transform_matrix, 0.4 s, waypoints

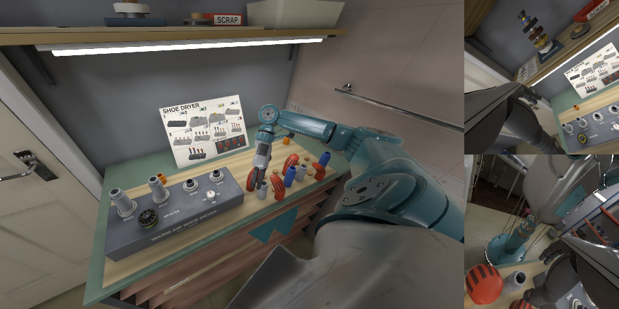R 333 -387 131, 0 1 -100, -43 90 1, 65, tips 15 7 124, 21 87 125, 4 86 125. L 402 -79 616, 0 0 -100, -100 0 0, 96, tips 15 12 123, 21 -106 124, 4 -106 125. Base. Camera 118 -57 563, 57 -51 -64, -67 -74 0
right matrix: -0.902 -0.432 -0.004 0.333 -0.432 0.902 0.005 -0.387 0.001 0.006 -1.000 0.131; gripper: 0.065; thumb: 0.015 0.007 0.124; index: 0.021 0.087 0.125; middle: 0.004 0.086 0.125
left matrix: 0.000 -1.000 -0.001 0.402 -1.000 0.000 -0.001 -0.079 0.001 0.001 -1.000 0.616; gripper: 0.096; thumb: 0.015 0.012 0.123; index: 0.021 -0.106 0.124; middle: 0.004 -0.106 0.125
base: 0.000 0.000 0.000

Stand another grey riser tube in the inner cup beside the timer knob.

right matrix: -0.867 -0.498 -0.002 0.320 -0.498 0.867 -0.001 -0.406 0.002 0.000 -1.000 0.123; index: 0.021 0.087 0.126; middle: 0.004 0.087 0.125
left matrix: 0.000 -1.000 0.000 0.402 -1.000 0.000 0.000 -0.079 0.000 0.000 -1.000 0.616
